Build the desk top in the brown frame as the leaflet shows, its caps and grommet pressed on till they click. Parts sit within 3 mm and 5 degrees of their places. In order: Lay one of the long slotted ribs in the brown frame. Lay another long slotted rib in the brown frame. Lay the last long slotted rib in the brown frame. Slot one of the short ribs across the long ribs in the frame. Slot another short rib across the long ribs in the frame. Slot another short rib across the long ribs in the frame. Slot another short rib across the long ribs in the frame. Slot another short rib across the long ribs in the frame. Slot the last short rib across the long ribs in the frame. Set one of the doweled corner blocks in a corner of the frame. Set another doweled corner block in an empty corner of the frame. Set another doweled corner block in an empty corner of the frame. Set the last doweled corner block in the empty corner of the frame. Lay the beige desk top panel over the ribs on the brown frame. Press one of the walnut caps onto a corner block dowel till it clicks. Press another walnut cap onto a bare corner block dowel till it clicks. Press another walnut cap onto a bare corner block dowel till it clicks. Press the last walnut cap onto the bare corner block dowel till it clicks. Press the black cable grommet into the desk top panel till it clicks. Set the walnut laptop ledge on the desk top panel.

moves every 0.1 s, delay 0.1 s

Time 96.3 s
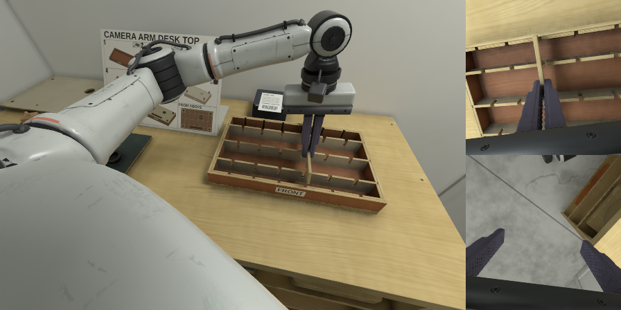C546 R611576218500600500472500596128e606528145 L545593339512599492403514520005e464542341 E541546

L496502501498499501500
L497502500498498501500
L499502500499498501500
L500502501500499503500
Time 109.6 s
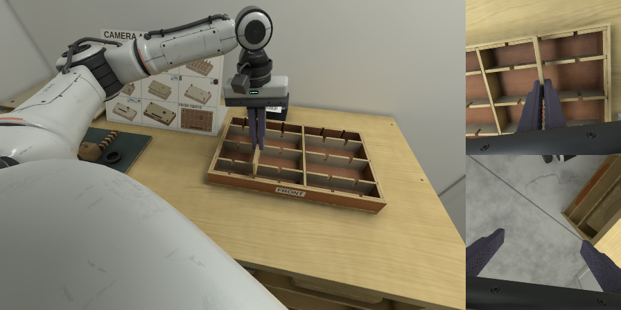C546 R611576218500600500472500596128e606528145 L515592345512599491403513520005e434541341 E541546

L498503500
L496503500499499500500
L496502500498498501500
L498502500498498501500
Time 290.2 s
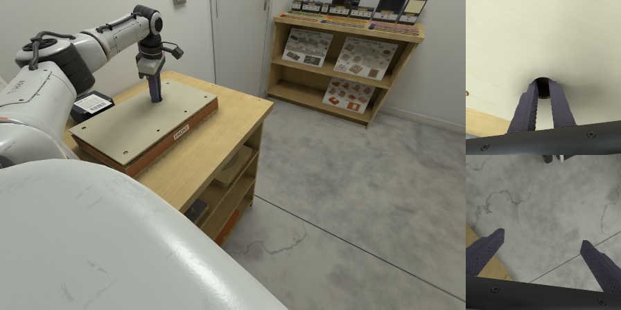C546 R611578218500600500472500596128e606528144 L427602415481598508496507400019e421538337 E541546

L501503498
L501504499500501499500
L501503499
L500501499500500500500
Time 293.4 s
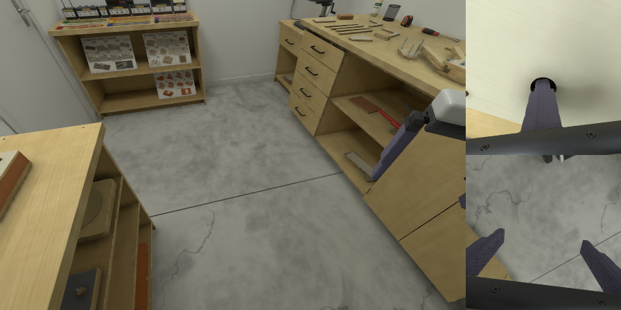C546 R569578317500600500404500529128e628528272 L304604273484598490581508442000e365539223 E485546

E384500
E412500
E446500
hold
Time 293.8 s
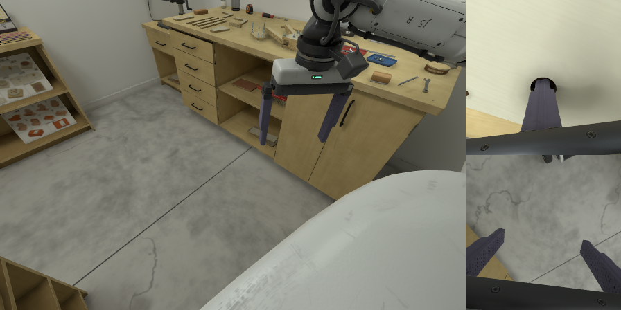C546 R526578338500600500401500486128e597528323 L303604187489598484598508481000e380539168 E460546

hold
hold
hold
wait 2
R491502502500505500460 L500491500
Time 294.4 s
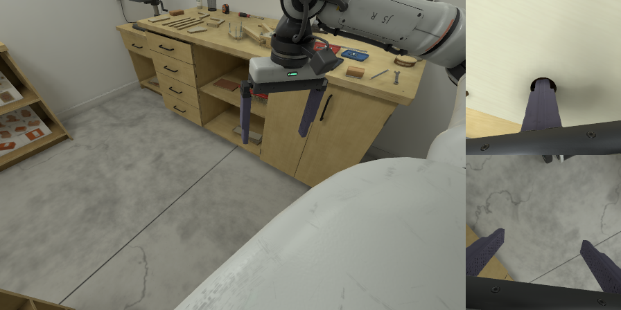C546 R522578339500600500401500483128e594528326 L305604180490598484598508485000e382539163 E458546

R480503503500510500460 L501481501
R468505505500517500460 L509476505500503500500
R458506507500523500460 L520476509500507499500
R450507508500526500460e456478519 L536481515501513497500
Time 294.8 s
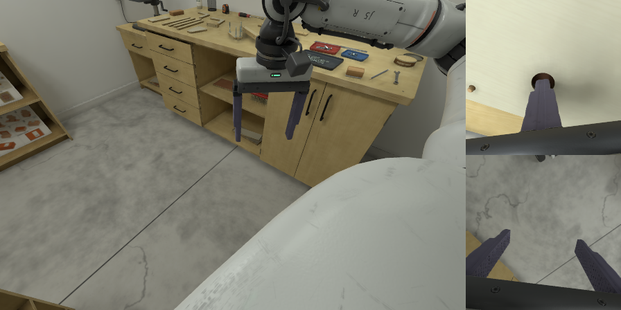C546 R511580341500600500400500503089e582521332 L308595182489598485598508481000e383536159 E458546

R445508508500529501460e450477516 L549487522502518496500
R443508509500531501473 L556490525502520496500
R443508510501531501500 L557490525502520495500
R442508509501531501500 L557490526502520495500
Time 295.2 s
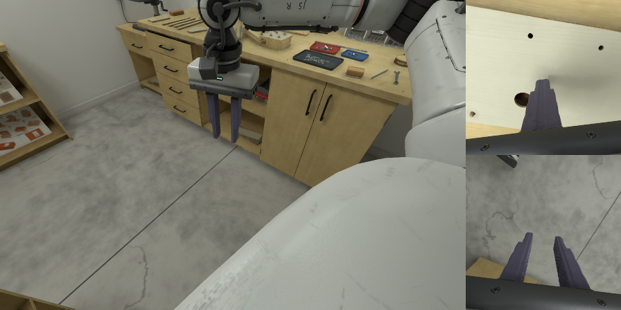C546 R487583345501600500411501546036e558513339 L329589191489599489590505456000e389536145 E458546

R441508509500531501500 L557490526502520495500
R442508510500531501500 L558490525502520494500
R442508510501531501500 L558490525502520494500
R442508510501530501500 L558490526502520495500
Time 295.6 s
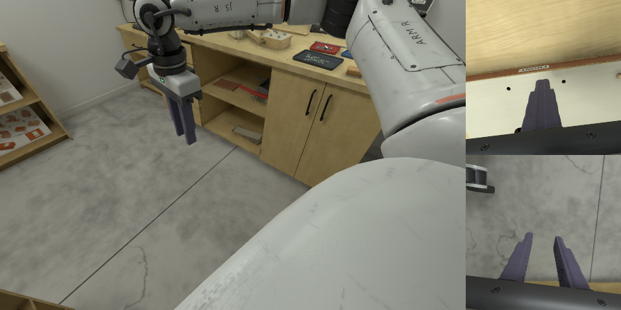C546 R462587349501600499442501581036e532513338 L354584202493600495572501431000e392535141 E458546

R444509509501530501500e442505484 L556491525502520495500
R450510508501527501500e448510482 L551491523502518495500
R459511507501522501500e457514482 L544492520502516495500
R477515505501513501500 L533494516501512496500e496497508
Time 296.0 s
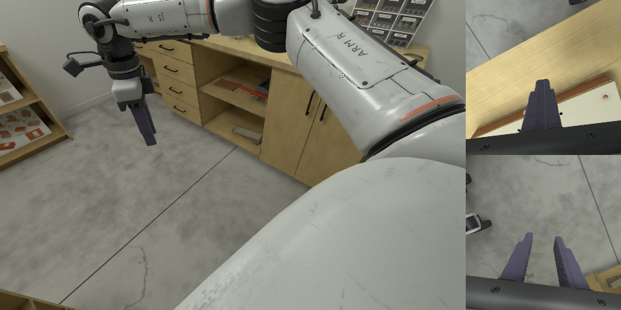C546 R439591352501600499480501598036e508518331 L377580213497600499550500413000e391535143 E458546

R491516503 L522496510501508497500e497497506
R499510502 L512498505e499498503
L504500502
hold
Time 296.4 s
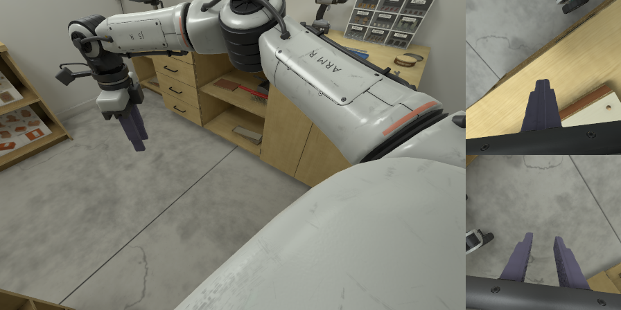C546 R435596353500600500488500599036e506521330 L385579216500600500541500409000e390534145 E458546

hold
hold
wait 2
R500500501
hold
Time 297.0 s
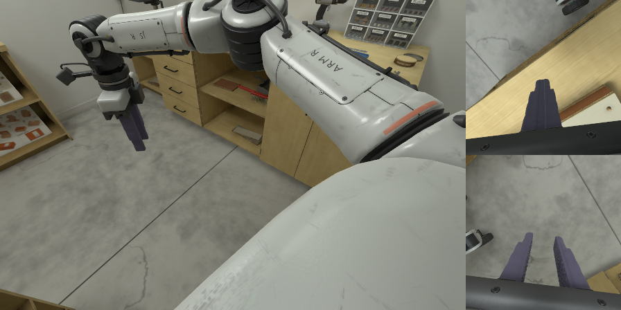C546 R435596353500600500488500599036e506521330 L385579216500600500541500409000e390534145 E458546

hold
hold
B501500504
B503500516
B506500532
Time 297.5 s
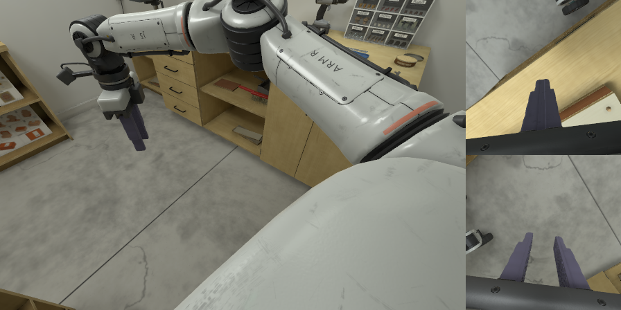C546 R435596353500600500488500599036e504521330 L385579216500600500541500409000e390534144 E458546

R498500499 L499500499 B508500548
B510501559
R499500499 L500500499 B512501564
B512501563
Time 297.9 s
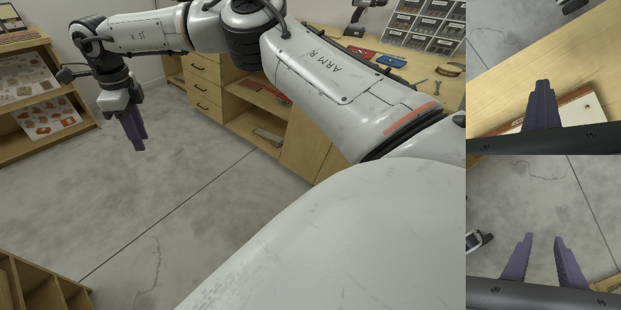C546 R434596353500600500488500599036e502521330 L385579216500600500541500409000e391534142 E458546

B510500558
B508500549
B506500535
R501500500 B503500518
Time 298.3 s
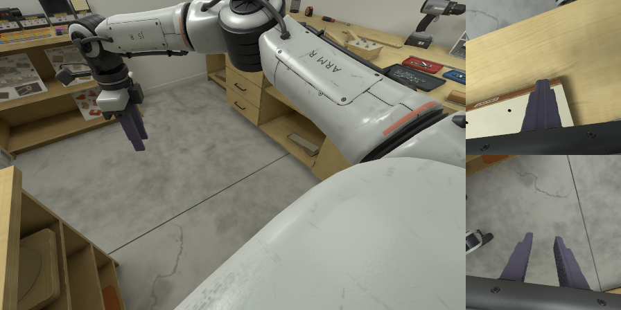C546 R434596353500600500488500599036e504521330 L385579216500600500541500409000e391534143 E458546

R501500501 L500500501 B501500505
R502499501 B500500504
L500500501 B500500509
B500500516
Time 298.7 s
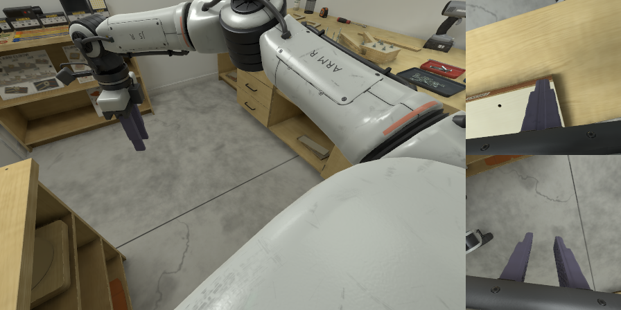C546 R435596353500600500488500599036e505520330 L385579216500600500541500409000e390534144 E458546

B500500521
L500500499 B500500526
R499500500 B500500531
B500500536
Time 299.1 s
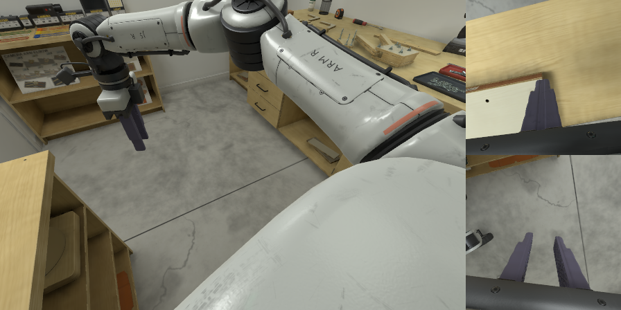C546 R435596353500600500488500599036e504521330 L385579216500600500541500409000e391534143 E458546

B500500541
B500500545
L500500499 B500500550
B500500554
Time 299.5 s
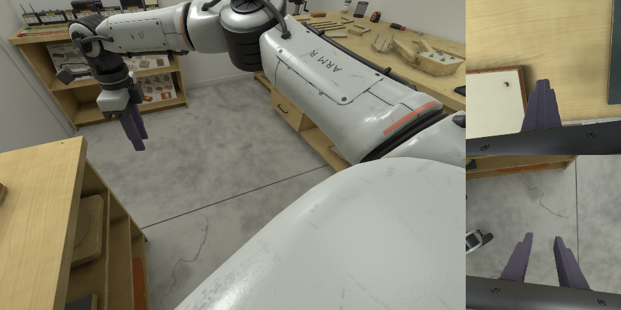C546 R435596353500600500488500599036e503521330 L385579216500600500541500409000e392534142 E458546

B500500558
R500500499 B500500561
B500500564
R499500500 B500500568
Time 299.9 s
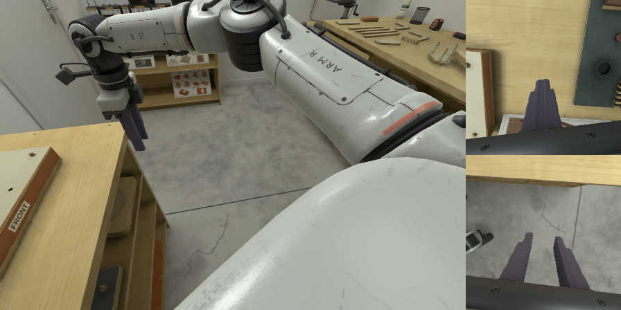C546 R435596353500600500488500599036e503521329 L385579216500600500541500409000e392534141 E458546

B500500571
B500500574
B500500576
B500500578
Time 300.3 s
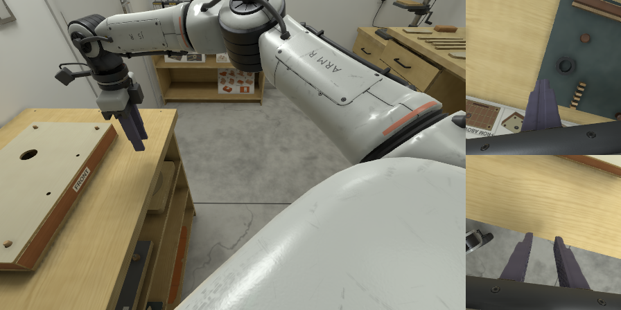C546 R434596353500600500488500599036e505521329 L385579216500600500541500409000e390534144 E458546

B500500580
L500500499 B500500582
B500500583
B500500583
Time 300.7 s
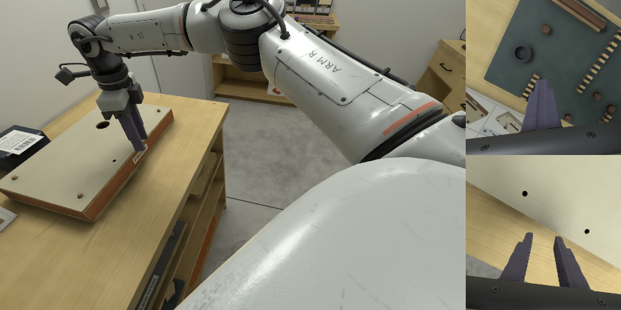C546 R434596353500600500488500599036e501521329 L385579216500600500541500409000e393534140 E458546

B500500584
B500500585
B500500584
B500500584
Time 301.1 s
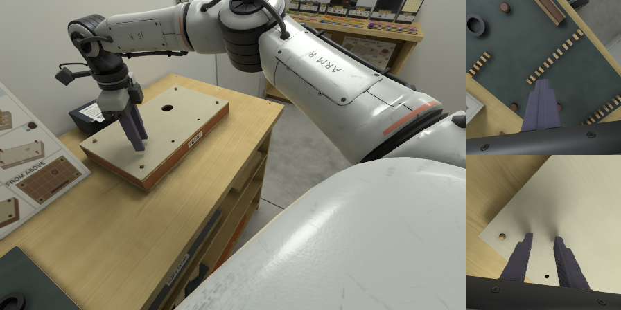C546 R434596353500600500488500599036e501521329 L385579216500600500541500409000e393534140 E458546

B500500583
B500500582
B500500580
B500500579
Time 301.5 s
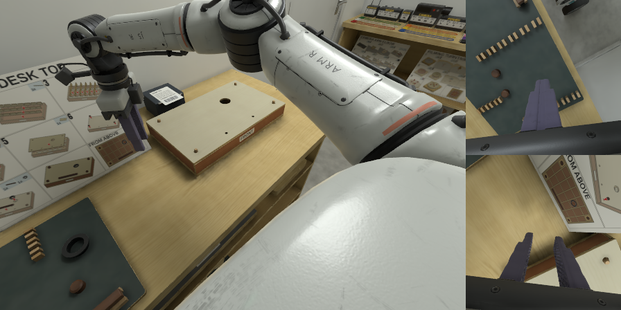C546 R434596353500600500488500599036e502521329 L385579216500600500541500409000e393534140 E458546

B500500577
B500500575
B500500572
B500500569
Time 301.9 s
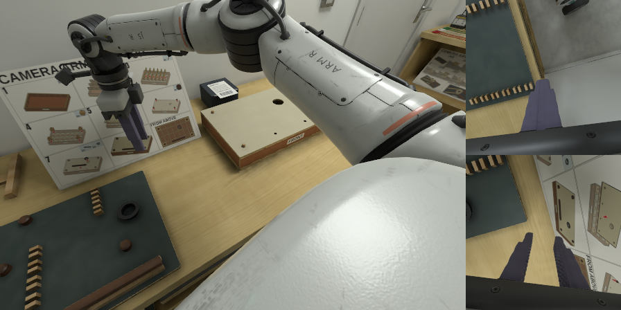C546 R434596353500600500488500599036e502521329 L385579216500600500541500409000e392534141 E458546

B500500566
B500500562
L501500501 B500500559
B500500555
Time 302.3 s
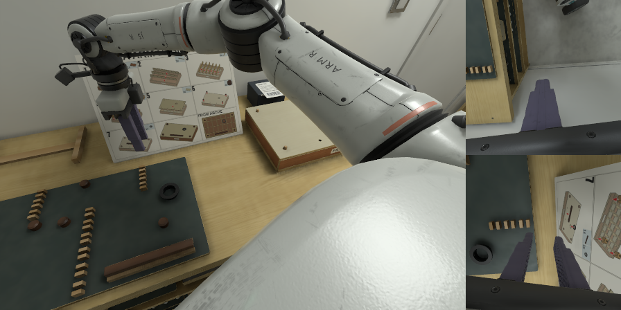C546 R434596353500600500488500599036e503521329 L385579216500600500541500409000e392534141 E458546

B500500551
B500500546
R501500500 B500500542
B500500537
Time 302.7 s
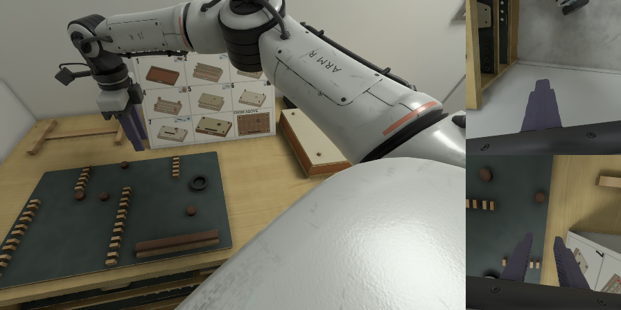C546 R434596353500600500488500599036e504521330 L385579216500600500541500409000e391534142 E458546

B500500533
B500500528
B500500523
R500500501 L500500501 B500500517
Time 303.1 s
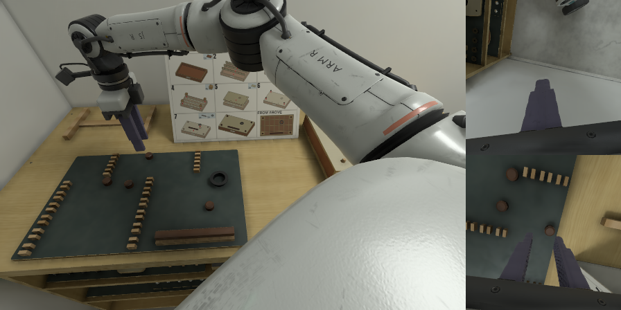C546 R435596353500600500488500599036e505521330 L385579216500600500541500409000e391534143 E458546

R501500501 B500500512
L500500501 B500500507
hold
hold
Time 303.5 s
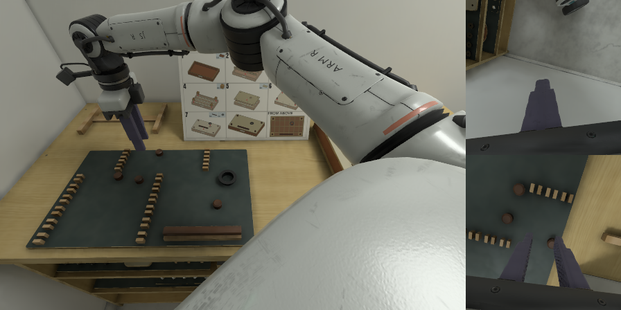C546 R435596353500600500488500599036e506521330 L385579216500600500541500409000e390534145 E458546

R504503503500502500500
R508507507500503500500
R511511511500505500500
R513513512500506500500
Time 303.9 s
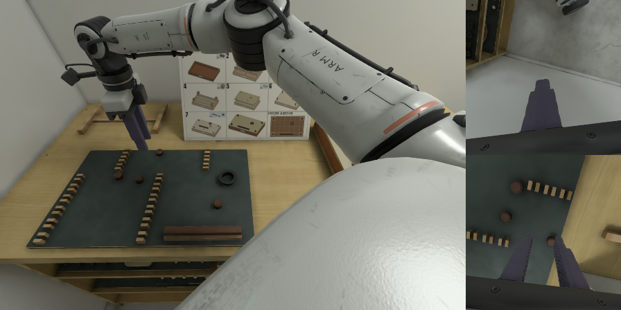C546 R437598355500600500491500600036e508522332 L385579216500600500541500409000e390534145 E458546

R512511511500505500500
R509507508500504500500
R505504504
R501501501
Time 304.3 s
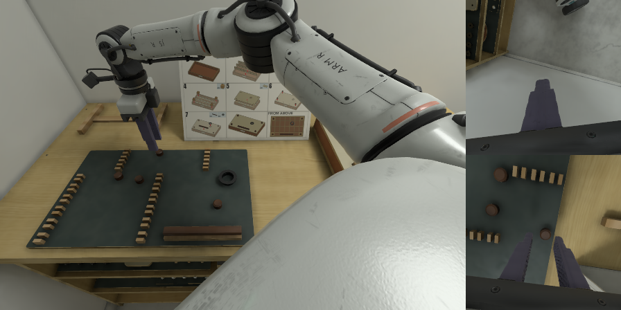C546 R442603359500600500498500600036e511523333 L385579216500600500541500409000e390534145 E458546

hold
hold
R500500500
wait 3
R499500500
hold
hold
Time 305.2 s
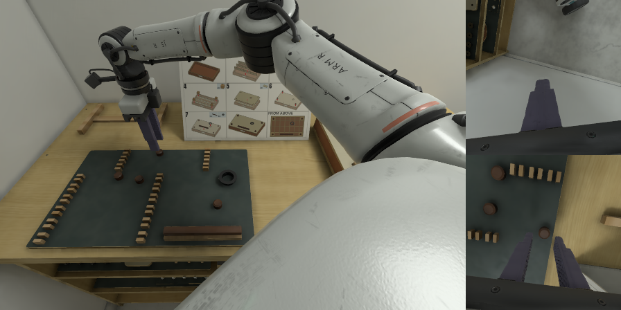C546 R442603360500600500498500600036e511523333 L385579216500600500541500409000e390534145 E458546

hold
R499506500
R499512501
R499517501
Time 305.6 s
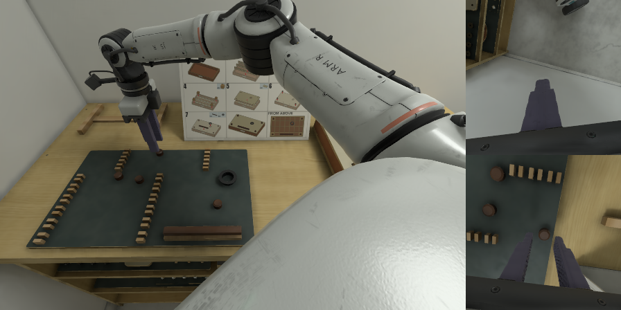C546 R441605360500600500498500600036e510525333 L385579216500600500541500409000e390534145 E458546

R499518500
R500516500500501501500
R500513500
R500507501
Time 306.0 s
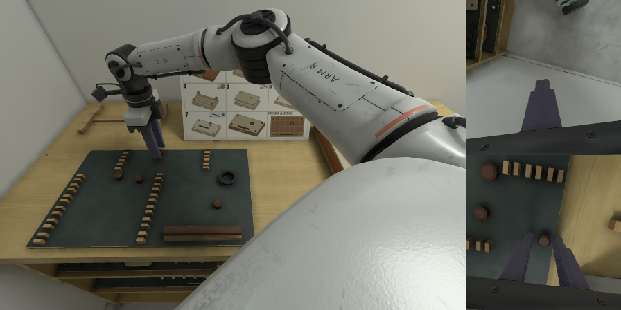C546 R441612360500600500499500600036e510528334 L385579216500600500541500409000e390534145 E458546

R500502500
hold
R500500500500500500464
R500500500
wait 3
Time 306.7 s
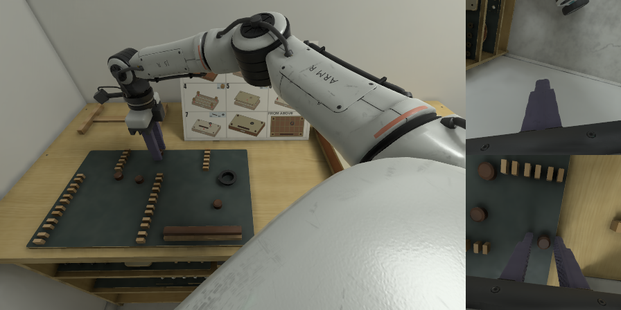C546 R441613360500600500499500600036e510529334 L385579216500600500541500409000e390534145 E458546

hold
hold
hold
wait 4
R500489500
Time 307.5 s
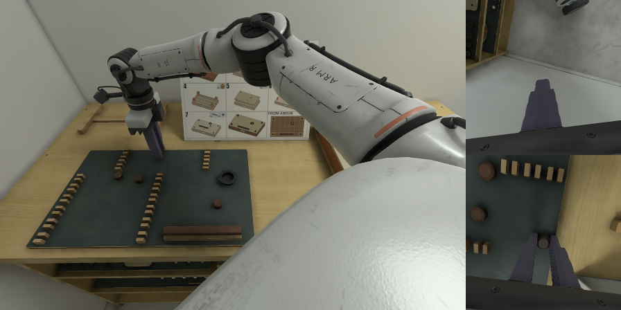C546 R441613360500600500499500600021e510529334 L385579216500600500541500409000e390534145 E458546

R500477500
R500466500
R503461500
R517466502500503500500
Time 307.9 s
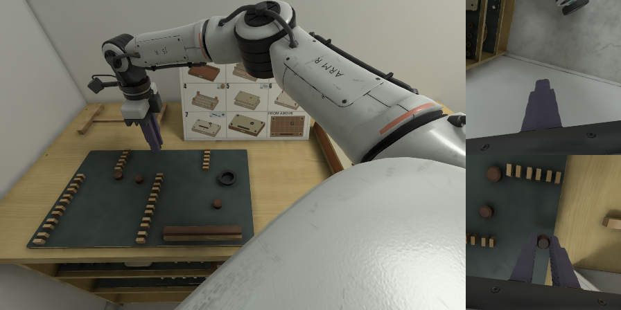C546 R441602360499600500499500600021e512522334 L385579216500600500541500409000e390534145 E458546

R535475503500508500500
R552486505499511499500e552480512
R563494506499513499500
R567499506499513499500
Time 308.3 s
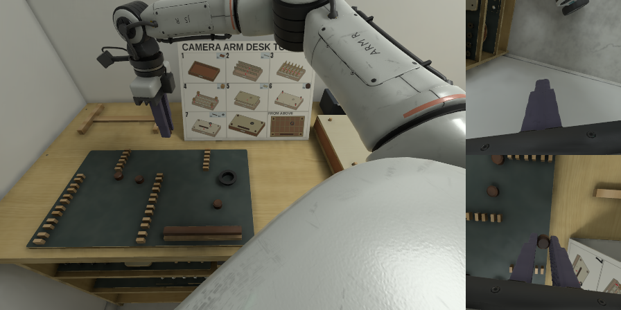C546 R459592362499600501512499599021e534514339 L385579216500600500541500409000e390534145 E458546

R568499507499513499500
R568499507499514499500
R568500507499515499500
R568501507499515499500
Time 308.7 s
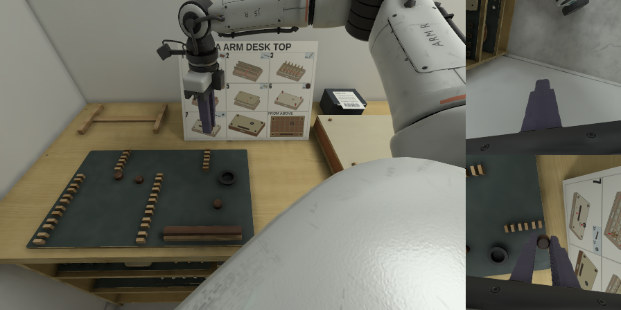C546 R488591364499600500532500595021e562515338 L385579216500600500541500409000e390534145 E458546

R568500508500515499500
R568500508500515499500
R568500508500515499500
R569500509500516499500
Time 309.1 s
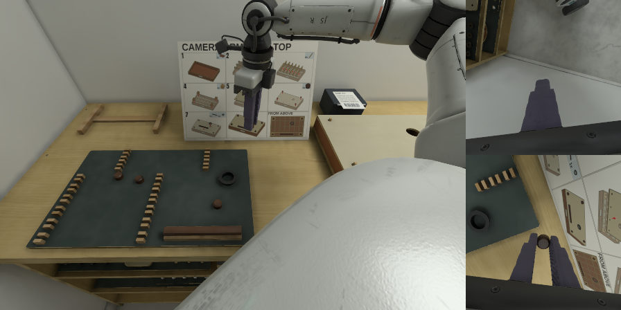C546 R518591368499600500553500585021e587524330 L385579216500600500541500409000e390534145 E458546

R568500510499516499500
R568500512499515498500
R568499513500515498500
R568498516500514498500
